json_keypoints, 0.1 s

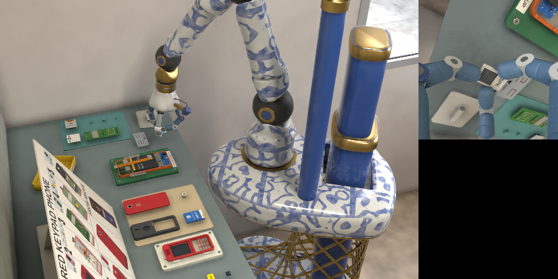R 398 -48 39, 11 7 -99, 85 52 13, 21, tips 0 -17 131, 18 9 133, -17 7 132. Base. Camera -25 1240 1000, 17 -79 -59, -98 -21 0
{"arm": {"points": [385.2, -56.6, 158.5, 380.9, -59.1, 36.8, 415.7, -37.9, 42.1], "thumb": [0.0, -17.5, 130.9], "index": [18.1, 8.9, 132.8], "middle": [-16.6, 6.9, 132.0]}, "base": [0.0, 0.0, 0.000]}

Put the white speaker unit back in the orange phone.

{"arm": {"points": [375.3, -11.7, 168.8, 372.5, -13.6, 48.1, 395.0, 0.1, 50.3], "thumb": [0.0, -13.9, 128.9], "index": [7.7, 4.8, 126.8], "middle": [-6.7, 4.9, 127.0]}, "base": [0.0, -0.1, 0.000]}
